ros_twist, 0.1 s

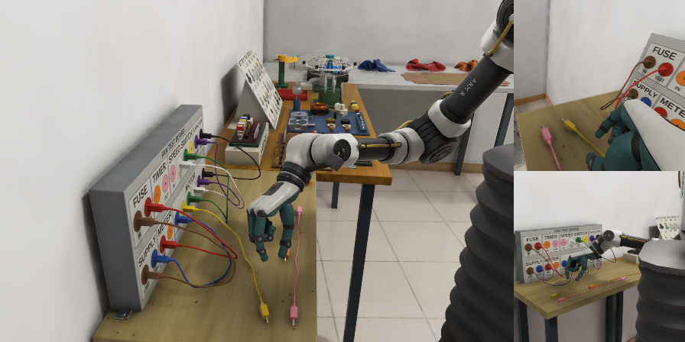R 460 -277 63, 14 41 -90, 98 9 20, 12, tips 15 27 124, 15 66 126, 7 43 74, -10 40 66, -21 39 60. Base. Camera 752 303 532, -37 -83 -42, -91 41 0

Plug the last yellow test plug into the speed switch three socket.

twist: {linear: {x: 0.041, y: 0.034, z: -0.010}, angular: {x: 0.54, y: 0.24, z: -0.47}}
gripper: {position: 0.012}
thumb: {thumb_x: 0.000, thumb_y: 0.000, thumb_z: 0.000}
index: {index_x: 0.000, index_y: 0.000, index_z: 0.000}
middle: {middle_x: 0.000, middle_y: 0.000, middle_z: 0.000}
ring: {ring_x: 0.000, ring_y: 0.000, ring_z: 0.000}
little: {little_x: 0.000, little_y: 0.000, little_z: 0.000}
cmd_vel: {linear: {x: 0.000, y: 0.000}, angular: {z: 0.00}}
